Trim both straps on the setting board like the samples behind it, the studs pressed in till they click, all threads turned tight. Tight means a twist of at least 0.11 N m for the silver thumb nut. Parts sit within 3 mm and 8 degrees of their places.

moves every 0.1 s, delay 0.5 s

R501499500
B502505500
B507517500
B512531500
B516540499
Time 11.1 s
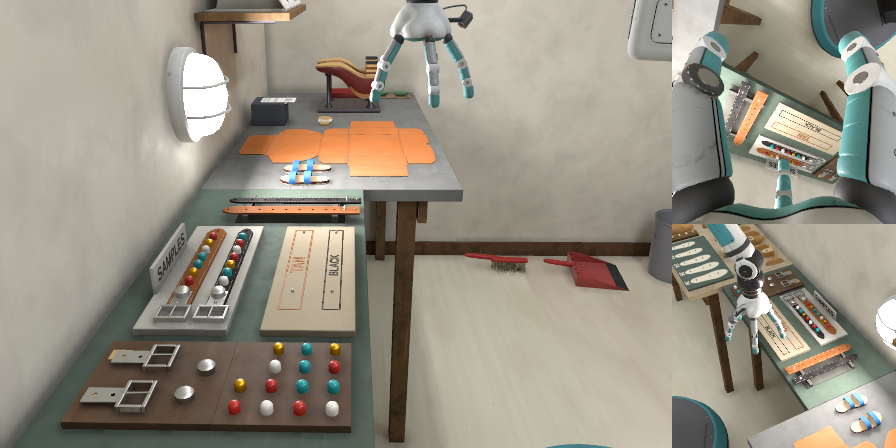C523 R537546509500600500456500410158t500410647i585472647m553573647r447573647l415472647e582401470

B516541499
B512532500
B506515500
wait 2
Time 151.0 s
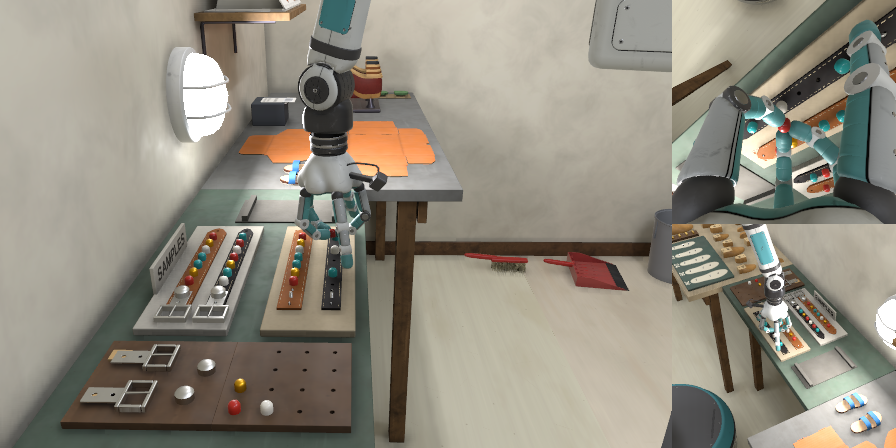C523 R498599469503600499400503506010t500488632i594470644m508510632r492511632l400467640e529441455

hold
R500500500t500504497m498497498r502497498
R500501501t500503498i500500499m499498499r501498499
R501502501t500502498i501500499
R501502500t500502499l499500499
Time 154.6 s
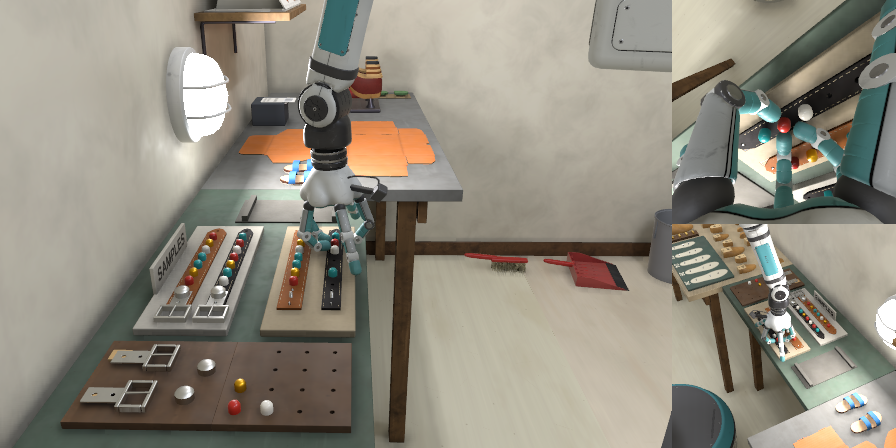C523 R499607474506600500400506503022t500481633i611464631m511515632r489515632l389464630e528449458

R497484489500500503500
R495486481500499503500
R492491471500497502500
R489496463500496500500
R487499455500495500500
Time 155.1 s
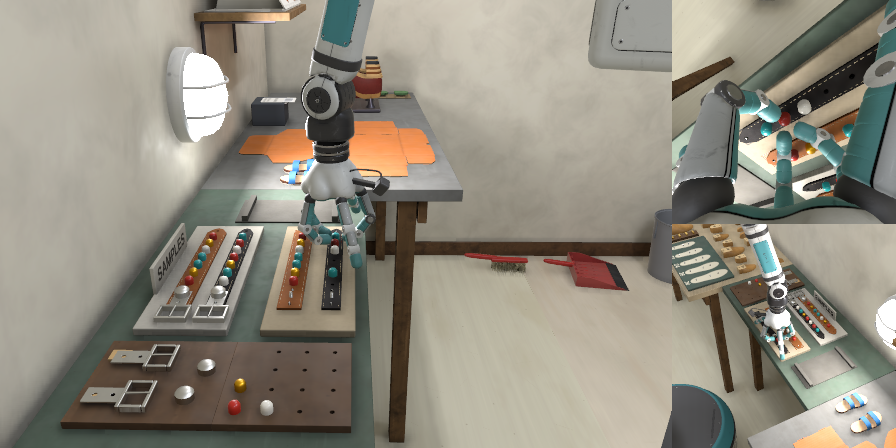C523 R499602473502600500400503503022t500481633i612464629m511515632r489515632l388464629e530443458

R485499449500494500500
R485499447500493500500
R485499447499493500500
R485499447499494500500
R484499447499494500500
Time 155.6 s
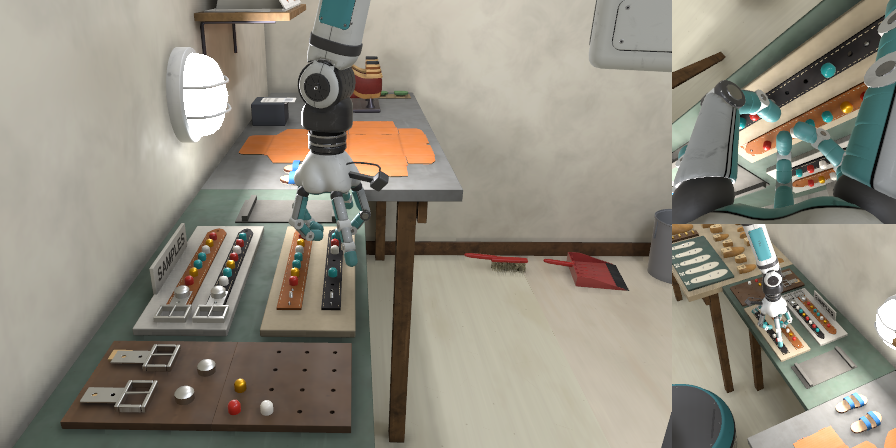C523 R495598461500600500400500500022t500481633i613464629m511515632r489515632l388464629e528439449

R484499447500493501500
R485499448500493501500
R485499448499493500500
R484498447499494500500
R484498447499494500500
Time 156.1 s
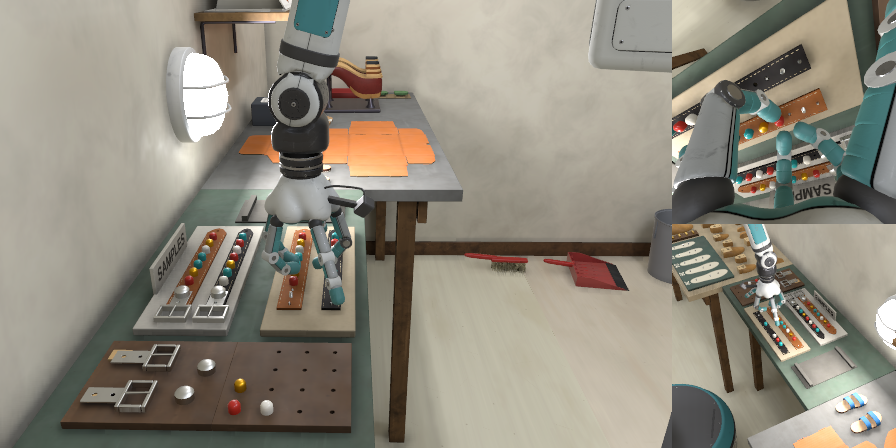C523 R486597430500600500401500487022t500481633i613464629m511515632r489515632l388464629e523440425

R485499449499494500500
R487499454499495500500
R490499461
R494499478500499501500
R498499493
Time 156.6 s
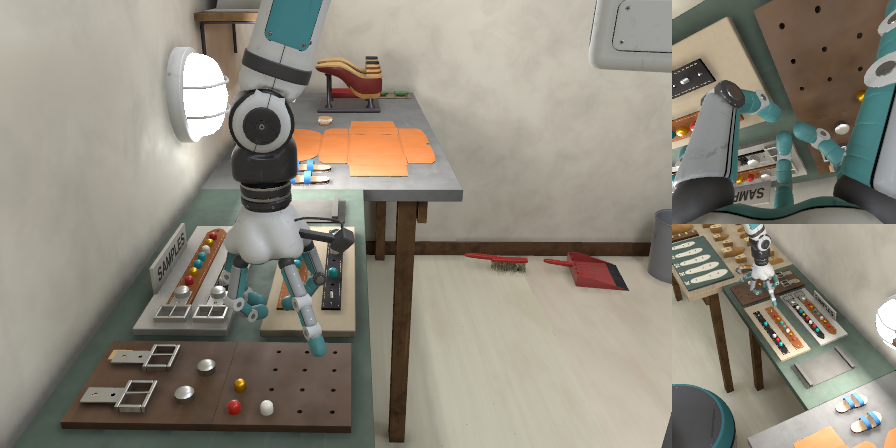C523 R478597404500600501403500476022t500481633i613464629m511515632r489515632l388464629e522443410

hold
hold
hold
hold
R501510501
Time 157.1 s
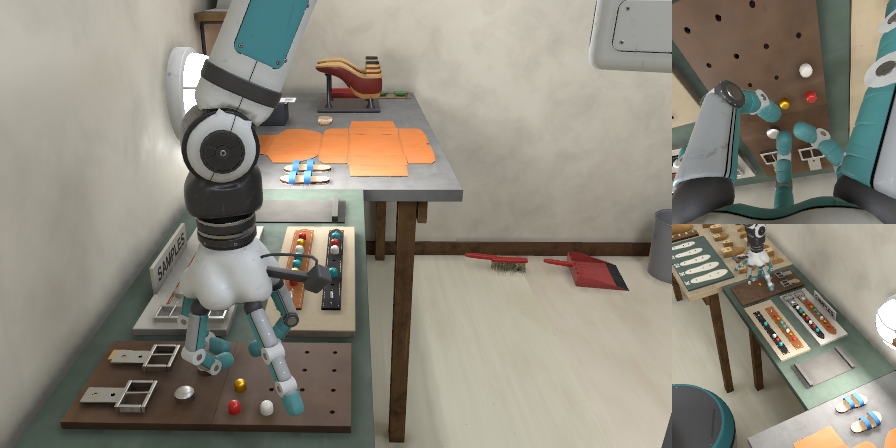C523 R471597382500600501405500469022t500481633i613464629m511515632r489515632l388464629e523448397

R501521501
R501523501
R501517500
R502512500
R502508500
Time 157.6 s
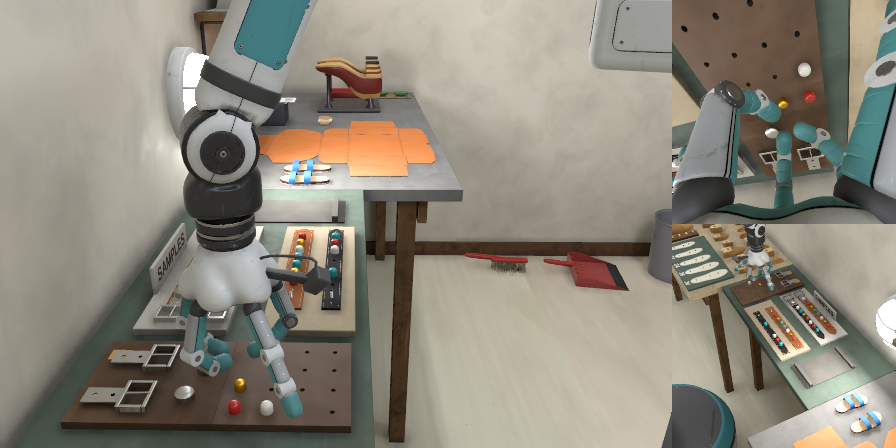C523 R471598382500600500405500469022t500481633i613464629m511515632r489515632l388464629e523448397

R501504501
hold
hold
Rm500500501
Rt500501501m500499501r500499501
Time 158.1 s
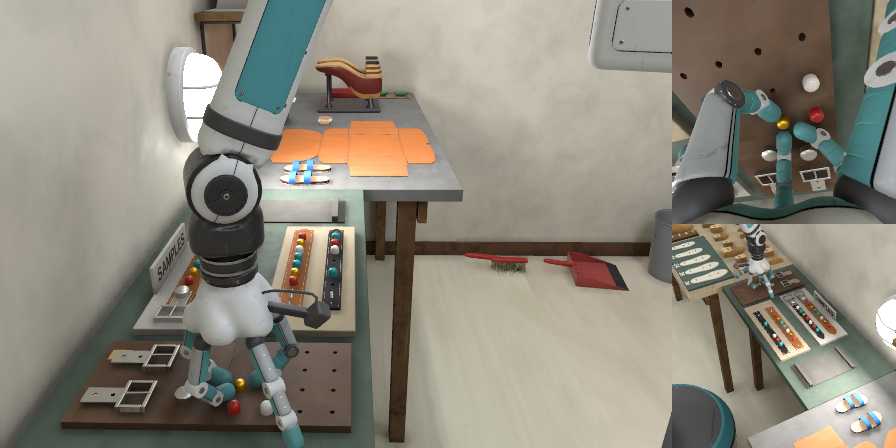C523 R471609382500600500405500469022t500481633i613464629m511515632r489515632l388464629e521458396

Rt500504501m498496501r502496501
Rm497496500
Rt500505500m497496500r503496500
Rt500505500m497496500r503496500
R502500500t500503500m497496500r503496500
Rt500501499m499499499r501499499
Rt500503497i497501503m498498497r502498497l502500502
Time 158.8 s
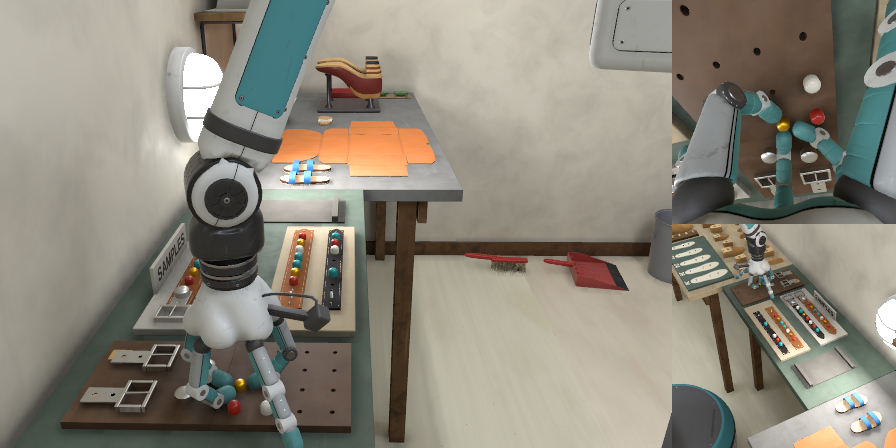C523 R471609382500600500405500469017t500483633i613464629m510513633r490513633l388464629e521458396

Rt500505495i494502505m497496495r503496495l504501504
Rt500506496l506502505
Ri494502505l506502505
R502496501i494502505m497496497l506502505
R502491501i494502505l506502505
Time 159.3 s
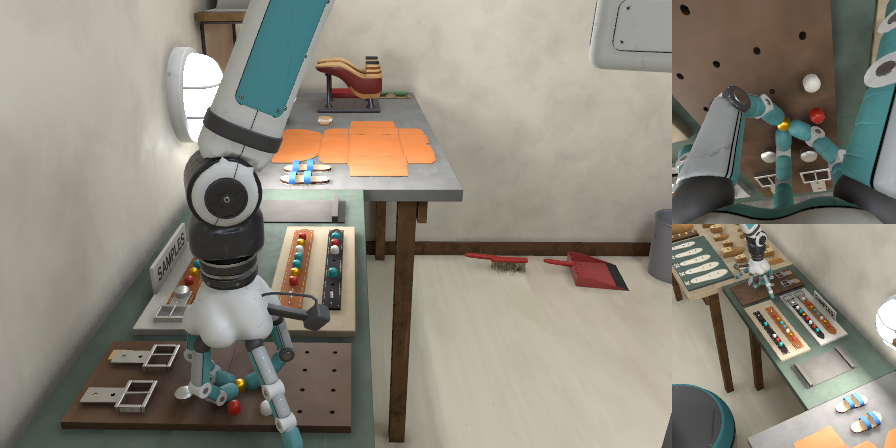C523 R471609382499600500405500469010t500486633i613464629m508510633r492510633l388464629e521458396

R501485502i494502504l506502504
R502481504i494502504l506502504
R505481509500501500500i493502504l506502504
R507484515500502500500i493502504l507502504
R509488522500503500500i493502504l507502504
